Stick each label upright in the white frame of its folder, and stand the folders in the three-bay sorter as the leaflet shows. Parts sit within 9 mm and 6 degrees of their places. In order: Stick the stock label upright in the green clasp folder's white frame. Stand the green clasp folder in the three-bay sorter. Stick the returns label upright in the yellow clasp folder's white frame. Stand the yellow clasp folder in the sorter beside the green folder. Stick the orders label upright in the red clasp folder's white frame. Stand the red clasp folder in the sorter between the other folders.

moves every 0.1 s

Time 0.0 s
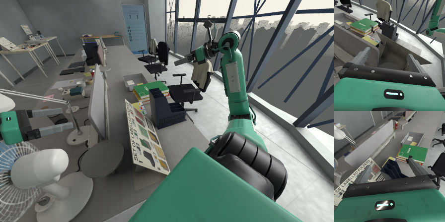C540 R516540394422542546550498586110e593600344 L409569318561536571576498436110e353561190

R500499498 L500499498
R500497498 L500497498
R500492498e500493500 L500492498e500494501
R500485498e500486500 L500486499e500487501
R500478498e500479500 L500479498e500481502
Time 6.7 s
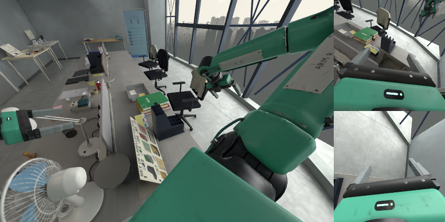C540 R583581375569572501556446437110e603499316 L409569319561536571576498436110e353561190

B490489507
B486485510
B482481514
B479477516
B475473519
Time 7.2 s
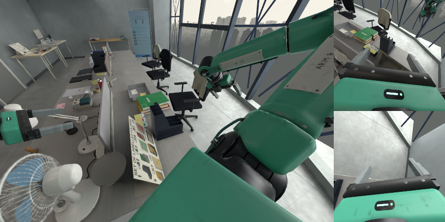C540 R583581375569572501556447437110e604498315 L409569318561536571576498436110e353561190

B472469522
B469466524
B466462526
B462459529
B460456531
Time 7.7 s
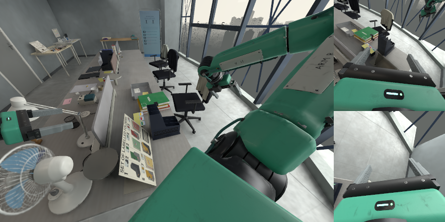C540 R583581375569572501556446437110e604498315 L409569318561536571576498436110e353561190

B458453532
B456451534
B454449536
B453447537
B452445537
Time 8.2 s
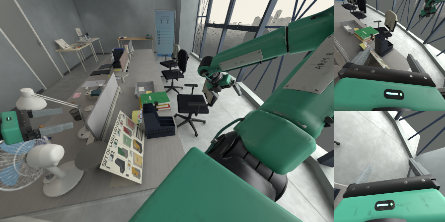C540 R583581375569572501556446437110e603499316 L409569319561536571576498436110e353561190

B450444538
B449443539
B449443540
B449443540
B449443540
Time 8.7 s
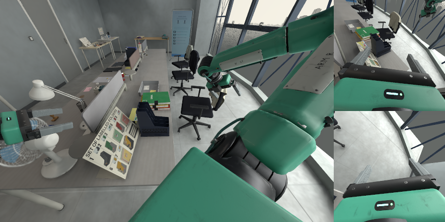C540 R583581375569572501556447437110e603499316 L409569319561536571576498436110e352561190

B450443539
B451444538
B452446538
B453447537
B455449535
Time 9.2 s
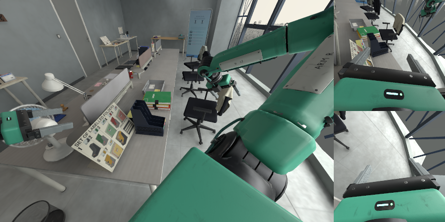C540 R583581375569572501556446437110e603499316 L409569319561537571576498436110e352561190

B456451534
B458454532
B461457530
B463460528
B466463526
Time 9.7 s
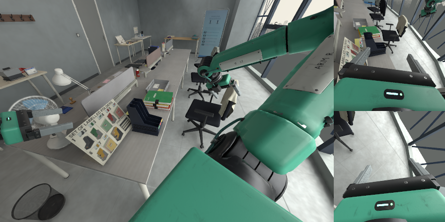C540 R583581375569572501556447437110e603499316 L409569319561537571576498436110e352561190

B469466524
B473470521
B476474518
B480478516
B483482513
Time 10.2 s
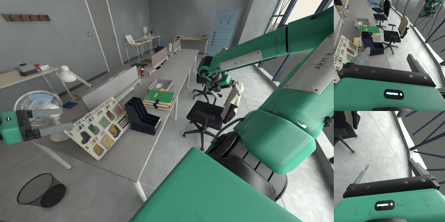C540 R583581375569572501556446437110e602499316 L408569319561537571576498436110e352561190

B487486510
B491490507
B495494504
hold
B499496502
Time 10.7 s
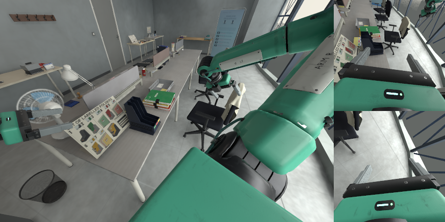C540 R583581375569572501556446437110e603499316 L408569319561537571576498436110e352561190

B498491505
B497484509
B496478511
B495472514
B493468517
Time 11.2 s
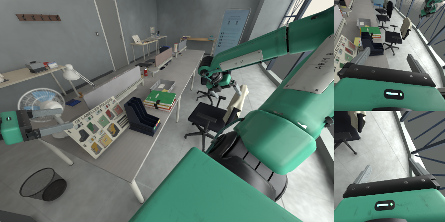C540 R583581375569572501556447437110e604499316 L409569319561536571576498436110e353561190

B492463520
B492458522
B491453524
B490448526
B490444529
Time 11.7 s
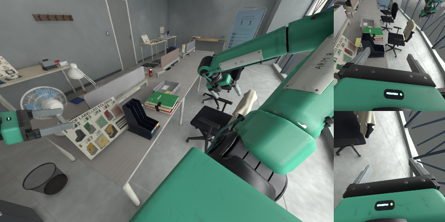C540 R583581375569572501556446437110e604499316 L409569319561536571576498436110e353561190

B490440531
B489437533
B488434534
B487432535
B487430536
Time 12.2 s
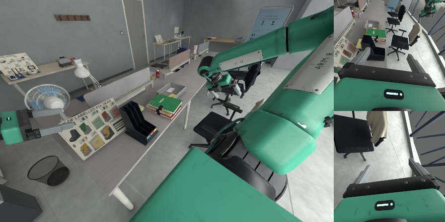C540 R583581375569572501556446437110e603499316 L409569319561536571576498436110e353561190

B487428538
B487427538
B487425539
B487425539
B487426539
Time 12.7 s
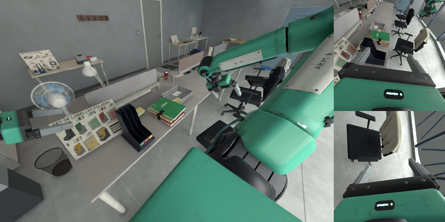C540 R583581375569572501556446437110e603499316 L409569319561536571576498436110e352561190

B487426538
B487426538
B487428537
B487430536
B488433535
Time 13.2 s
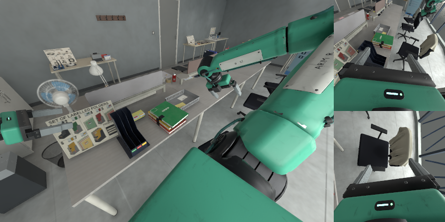C540 R583581375569572501556446437110e603499316 L409569319561537571576498436110e352561190

B489435534
B489438532
B489442530
R500499498 B490446529
B491450526
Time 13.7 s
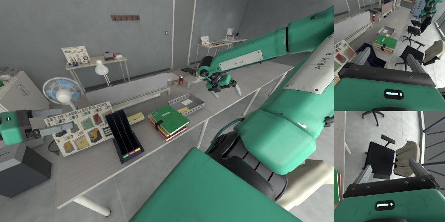C540 R583581375569572500556446437110e603498315 L409569318561537571576498436110e352561189

B491454524
B492459521
B493464519
B494469516
B495474513
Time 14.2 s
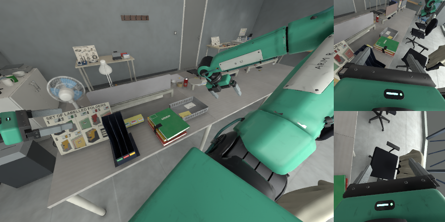C540 R583581374569572500556446437110e603498315 L408569318561537571576498436110e352561189

B496480510
B497486508
B498492505
hold
hold
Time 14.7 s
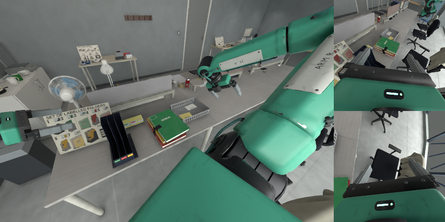C540 R583581374569572501556446437110e603498315 L408569318561537571576498436110e352561189

hold
hold
hold
B502499502
B510497509
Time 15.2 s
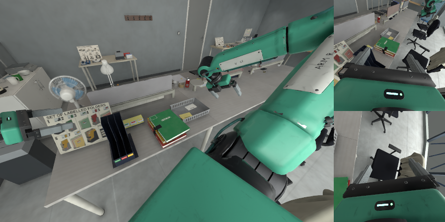C540 R583581375569572501556447437110e603499316 L409569319561537571576498436110e352561190

B522493519
B530491525
B528492523
B516496514
hold
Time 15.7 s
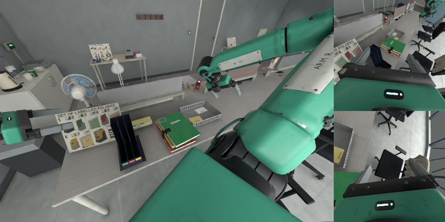C540 R583582374570572500556446438110e605498313 L409570318561537570576497436110e355561187

hold
hold
hold
L495504506
hold
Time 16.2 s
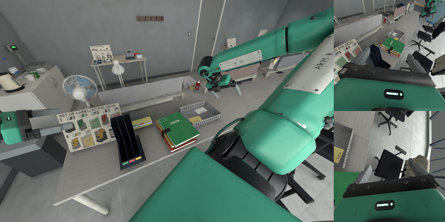C540 R583581375569572501556446437110e603499316 L408569319561537571576498436110e352561190

hold
hold
hold
hold
R485510503501499505460
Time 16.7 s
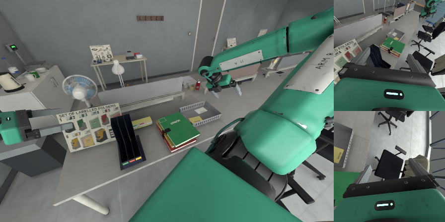C540 R583581375569572501556447437110e603499316 L409569319561536571576498436110e352561190

R470522505503497511460
R460530507504495515460
R455533507504495517460
R451535507505495518471
R450536508505495519500
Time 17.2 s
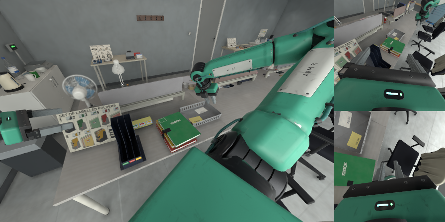C540 R563596379548587510572467439026e606511325 L409569318561537571576498436110e353561190

R450536508505494519500
R450535508505494519500
R449534508506495519500
R449534508506495520500
R449534508505495520500
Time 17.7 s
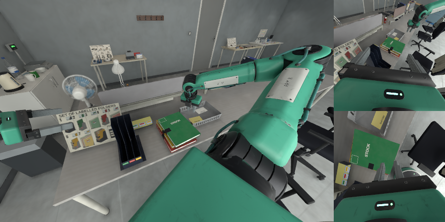C540 R536615384515596522583499445026e608531337 L409569318561537571576498436110e353561190

R449533508505495519500
R449533508506495519500
R449533508506495519500
R450532508506495519500
R450532507506495519500
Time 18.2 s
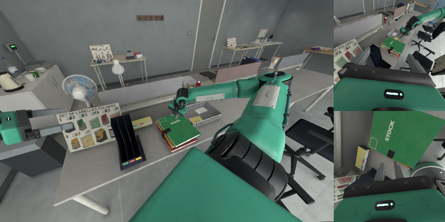C540 R509633389481593531583532454026e605554345 L409569318561537571576498436110e353561189

R450531507506495518500
R450531507506495518500
R450531507506495518500
R450531507505496518500
R450530507505496517500
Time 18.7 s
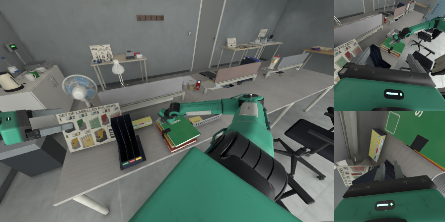C540 R483650394450579536571561465026e597583349 L409569318561537571576498436110e353561189

R450530507506496517500
R450529507506496517500
R451529506506496517500e467553492
R451529506506496516500
R453528505506496515500
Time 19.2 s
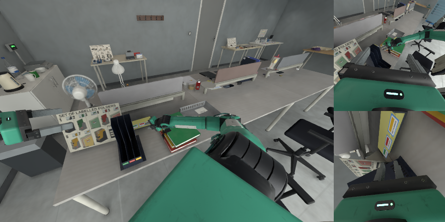C540 R456665399427557537551582476026e581611345 L409569318561537571576498436110e353561189

R461523504505497512500
R471516503504497509500
R485509501502498505500
hold
hold
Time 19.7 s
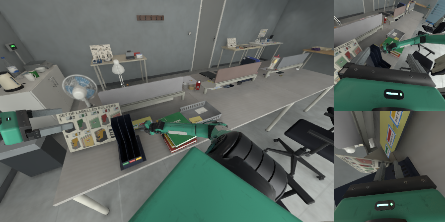C540 R444673400418544536540590482026e570621344 L409569318561536571576498436110e353561189

hold
hold
hold
R500499500
hold
hold
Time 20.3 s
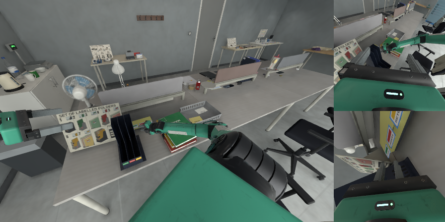C540 R444673401418544536540590482026e570621344 L409569318561536571576498436110e353561189

hold
R491506506
R482513512501501500500
R478515515
R480512513
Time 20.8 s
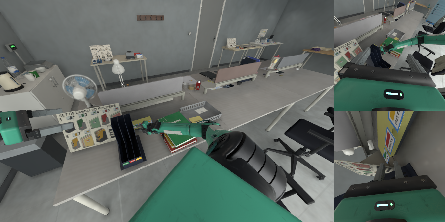C540 R437679406418544537540590482026e562622346 L409569318561536571576498436110e353561189

R485505512
R489502509
R495499506
R498498501
hold
R500499498
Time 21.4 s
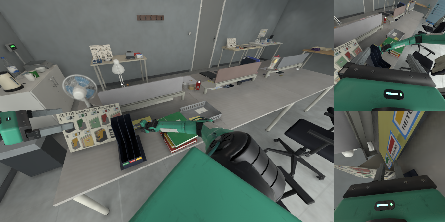C540 R432680410418544538540590482026e554619350 L409569318561536571576498436110e353561189

R500499498500500500474
hold
hold
hold
hold
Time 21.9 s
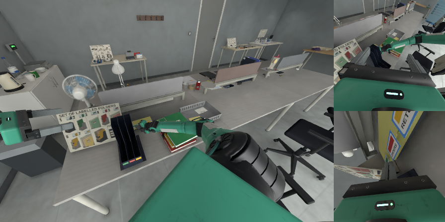C540 R432680410418544537540590482001e554620350 L409569318561536571576498436110e353561190

R500498500501500498500
R500497500502500495500
R499497500503500494500e496500501
R499495501503500495500
R499488501503500496500
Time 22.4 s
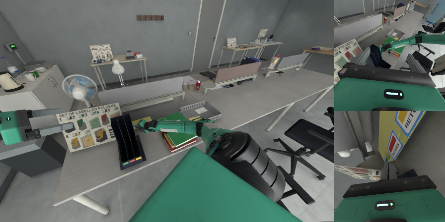C540 R432679409421548538545588484000e554620350 L409569318561536571576498436110e353561189

R500483501
R500488500
hold
hold
hold
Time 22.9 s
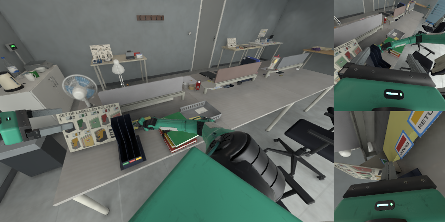C540 R432675410422549539547587485000e555619350 L409569318561536571576498436110e353561189

R507486498497504499500
R516473499494509498500
R525463502492512497500e521494498
R530460505490513496500e521484505
R533462510487512495500
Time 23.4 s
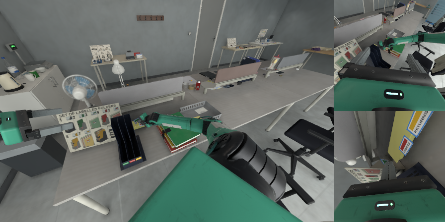C540 R441662411431557544547582468000e564617349 L409569318561536571576498435110e353561189

R535468513485511495500
R536475517484508495500
R538483519483506495500
R539491521482503496500
R540499521481501498500
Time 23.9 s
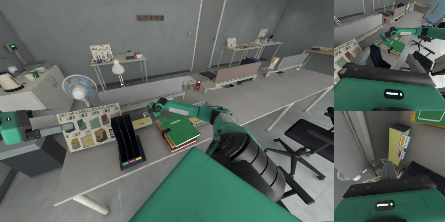C540 R461651420442574533547564440000e573602354 L409569318561536571576498436110e353561189

R541507520481499501500
R543513518482498504500
R544518513483497507500
R543520507485497509500
R536517500489498509500
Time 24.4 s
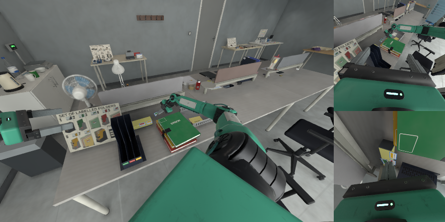C540 R483659428435575507546546424000e577601353 L409569318561537571576498436110e353561189

R526512496493500508500
R514505496497500505500
hold
hold
hold
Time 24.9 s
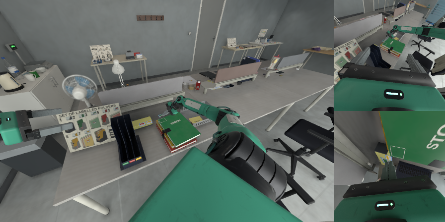C540 R490662428429570502542545421000e580603351 L409569318561536571576498436110e353561189

hold
hold
hold
R500498498
hold
hold
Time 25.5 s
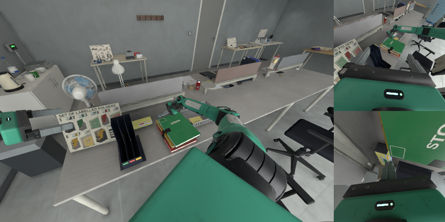C540 R490662428429570502542545421000e580603351 L409569318561536571576498436110e353561189

hold
R500508496500500499500
R500516494499500498500
R501514494495500497500
R501506496492500496500
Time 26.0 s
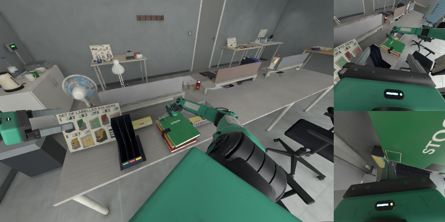C540 R490667426431572498544540419000e578605351 L409569318561537571576498436110e353561189

R501501497491500495500
R501501497491500494500
R501501497490500494500
R501501497490500494500
R501502497491500495500
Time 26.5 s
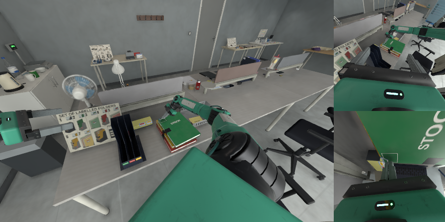C540 R491669426438577485547520414000e571604354 L409569318561537571576498436110e353561189

R501503497491500495500
R501503497490500494500
R501502497491500494500
R500503497492500495500
R501503498492500495500
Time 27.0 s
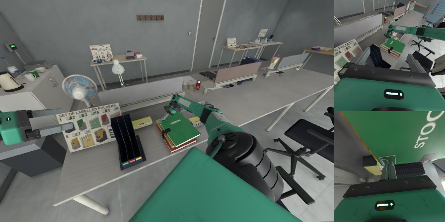C540 R491671425446579472548501412000e561604358 L409569318561537571576498436110e353561189

R501502497492500496500
R501502497493500496500
R500503497496500497500
R500503498498500498500
R500503498
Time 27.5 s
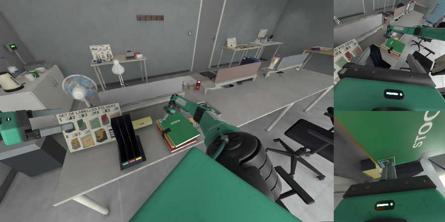C540 R491673425449578464548491413000e551604360 L409569318561536571576498436110e353561189

hold
hold
hold
R500499499500500500500
hold
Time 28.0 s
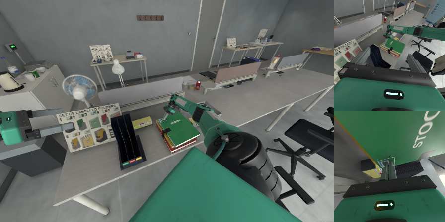C540 R491673425449578464548490413000e550604360 L409569318561536571576498436110e353561189

hold
hold
R500498498
R500498498500500500500
hold
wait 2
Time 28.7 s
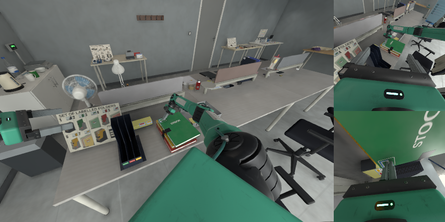C540 R491673425449578464548490413000e550604360 L409569318561536571576498436110e353561189

R500498498500500500514
hold
hold
hold
R501500498501500500500
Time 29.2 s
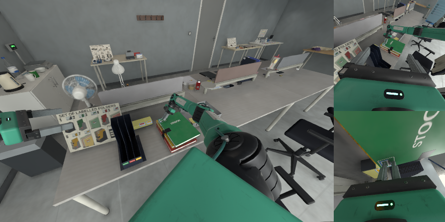C540 R491673425449578464548490413014e550604360 L409569318561536571576498436110e353561189

R501504498
R501505498501500500500
hold
R501503497
R501499496
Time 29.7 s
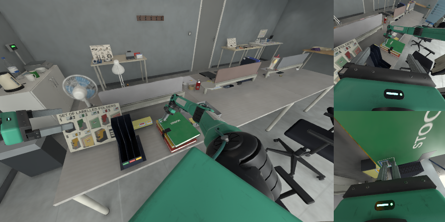C540 R491673425449578465548492412015e551604360 L409569318561536571576498436110e353561190

R502497492
R504497487
R505499486
R503502491
R501500495
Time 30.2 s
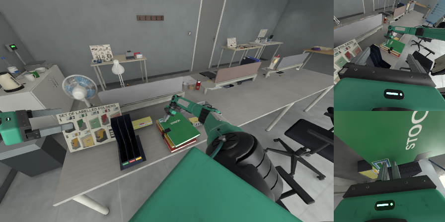C540 R493673421449579465547492412014e558605358 L409569318561536571576498436110e353561189

R502494495501500500500
R512491491504500501500
R526491485509500502500
R538495477514500503500
R543495473516500505500
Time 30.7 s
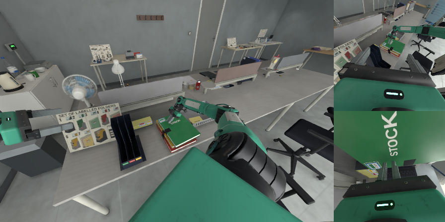C540 R504671413447582477547506412014e579600353 L409569318561536571576498435110e353561189

R544494472516500505500
R541494473516499505500
R534497477514499504500e534444491
R525503484509500502500e516461497
R515508491505500501500e506484498
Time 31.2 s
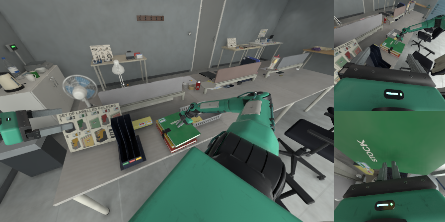C540 R521671403442582496547529416014e603575346 L409569318561536571576498436110e353561190

R506511495e501503498
R502508498
hold
R503504495
R507504488
